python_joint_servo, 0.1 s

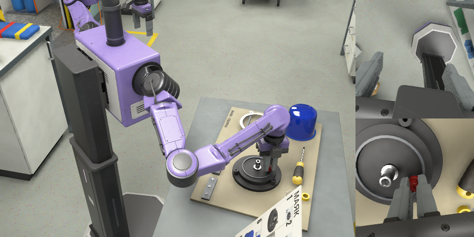R joints 128 124 60 117 28 126 -110, 296 -549 916, 1 -1 -100, 88 -47 1, 13. L joints 133 81 79 135 -12 -136 108, 323 274 1115, 0 0 -100, 0 -100 0, 94. Torso joints 752. Base. Camera -492 -1148 1864, 45 65 -61, 81 -59 -3
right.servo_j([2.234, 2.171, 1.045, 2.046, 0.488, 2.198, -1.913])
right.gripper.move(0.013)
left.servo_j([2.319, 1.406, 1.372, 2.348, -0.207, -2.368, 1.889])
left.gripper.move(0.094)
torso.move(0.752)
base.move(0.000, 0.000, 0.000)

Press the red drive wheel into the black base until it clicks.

right.servo_j([2.231, 2.168, 1.052, 2.049, 0.483, 2.201, -1.912])
right.gripper.move(0.023)
left.servo_j([2.318, 1.409, 1.371, 2.349, -0.210, -2.367, 1.888])
